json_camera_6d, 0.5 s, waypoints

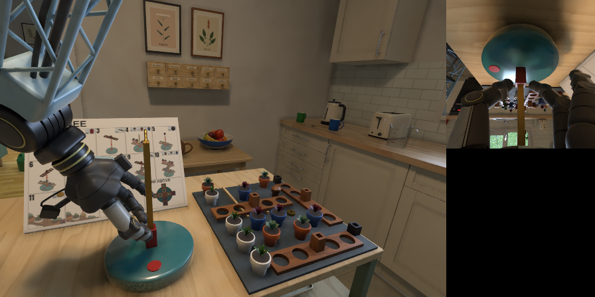R -175 162 480, 43 75 50, -42 -32 85, 31, tips 0 -27 176, 30 103 173, 0 27 178, -30 99 174. Camera 399, 5 -95 -29
{"arm": {"position": [-0.175, 0.162, 0.480], "rotation": [-0.800, 0.573, -0.174, -0.416, -0.322, 0.851], "gripper": 0.031, "thumb": [0.000, -0.027, 0.176], "index": [0.030, 0.103, 0.173], "middle": [0.000, 0.027, 0.178], "ring": [-0.030, 0.099, 0.174]}}

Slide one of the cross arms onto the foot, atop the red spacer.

{"arm": {"position": [-0.208, 0.067, 0.500], "rotation": [-0.800, 0.575, -0.174, -0.415, -0.320, 0.851], "gripper": 0.045, "thumb": [0.000, -0.035, 0.176], "index": [0.030, 0.122, 0.160], "middle": [0.000, 0.032, 0.178], "ring": [-0.030, 0.123, 0.158]}}
